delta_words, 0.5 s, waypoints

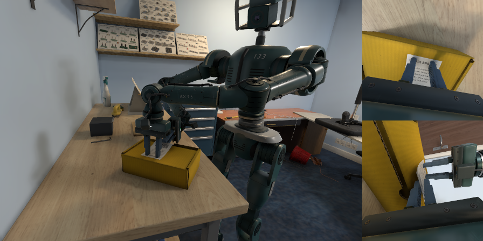R -48 292 649, -35 23 -91, -6 -97 -22, 9. L -84 296 561, 0 100 0, -94 0 34, 29. Base. Camera 1267, 2 29 96, 100 -5 0

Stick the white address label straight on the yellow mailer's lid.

R right 6 up 6 away 36 tipaway 1 open 1 L down 8 tipaway 0 open 1 B500500500
